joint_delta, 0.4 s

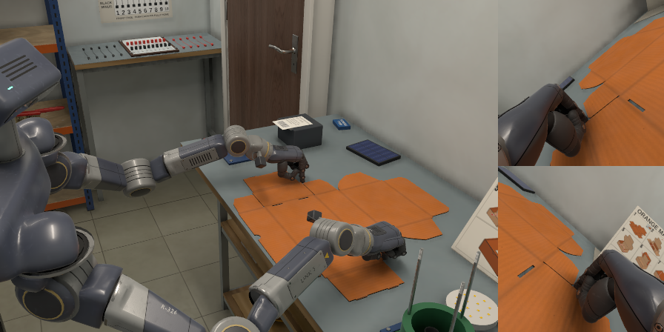R joints 31 72 -65 60 44 -41 18, 766 -196 11, 41 7 -91, 90 16 42, 0, tips 21 44 80, 17 48 125, 6 43 74, -10 40 66, -22 39 60. L joints 26 64 -47 59 36 -46 8, 766 199 10, 41 -8 -91, -90 15 -41, 0, tips 21 -44 81, 17 -49 125, 6 -43 74, -10 -40 66, -22 -38 60. Torso joints 372. Base. Camera 117 -898 727, 36 81 -47, 91 -40 0

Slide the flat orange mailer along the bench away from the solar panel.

R604435484717423411576500t500500500i500499500m500500501r500500500l500500500 L597409474721451404549500t500500500i500504499m500500500r500500500l500500500 B500500500
